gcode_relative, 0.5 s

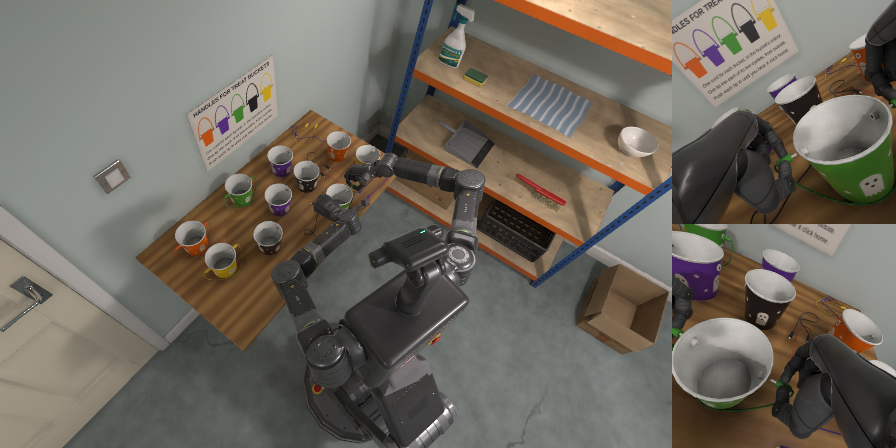R 567 -316 875, -3 24 -97, 99 15 1, 0, tips 17 35 107, 19 54 109, 7 45 62, -10 43 56, -22 42 50. L 548 -162 876, 39 -10 -92, -92 -14 -37, 0, tips 17 -37 106, 19 -55 108, 6 -45 63, -10 -42 56, -22 -42 51. Base. Camera -107 375 2143, 38 -36 -85, -60 -80 7

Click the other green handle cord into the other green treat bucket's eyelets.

T1 G91 G1 X-0.3 Y4.2 Z-0.8
T2 G91 G1 X1.4 Y-4.5 Z0.5
